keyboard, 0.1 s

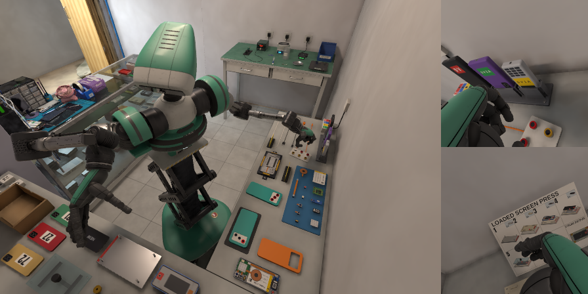R -283 485 258, 58 55 -60, -78 17 -60, 96, tips 15 -12 123, 21 106 124, 4 106 125, -13 107 122, -28 104 102. L 443 810 882, 8 100 -2, -96 8 -27, 16, tips 17 -25 107, 17 -69 108, 6 -43 74, -10 -40 66, -22 -39 59. Base. Camera 893, -1 68 74, 100 2 0

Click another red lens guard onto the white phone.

L> d3 f12 w8 i1 q1 j1
